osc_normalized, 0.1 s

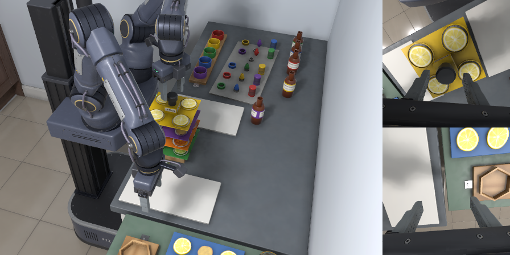R 368 -472 980, 0 0 -100, 0 -100 0, 80. L 329 -172 1103, 0 0 -100, 52 86 0, 55. Camera 642 -1069 1876, -19 69 -70, 96 28 2

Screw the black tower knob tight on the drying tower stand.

[0.000, 0.000, 0.000, 0.000, 0.000, 0.000, -0.46, 0.002, 0.035, 0.083, -0.001, 0.000, 0.042, -0.01]
